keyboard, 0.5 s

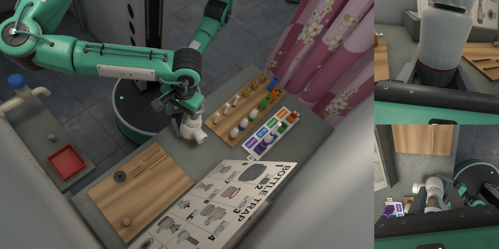R 52 686 427, -1 100 -1, -83 0 55, 40. L 107 875 474, 30 9 -95, -95 -1 -30, 71. Base. Camera 1696, 10 86 50, 99 -11 0

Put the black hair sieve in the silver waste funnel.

R> a76 f58 s58 x9 L> x6
